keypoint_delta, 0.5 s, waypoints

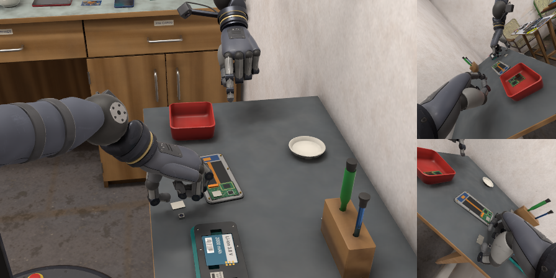R -50 593 704, 4 100 2, 95 -4 32, 18, tips 17 23 106, 17 71 108, 6 43 74, -10 41 64, -21 39 59. L 48 550 998, 4 94 -34, -10 34 93, 0, tips 32 -78 94, 29 -110 121, 5 -41 64, -10 -38 59, -22 -37 55. Base. Camera 1489, 0 56 83, 100 1 0

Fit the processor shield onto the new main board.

R498510499503499499495500497t500501500i500499500m500500500r500499501l500500500 L500500500t500500500i500500500m500500500r500500501l500500500 B500500500
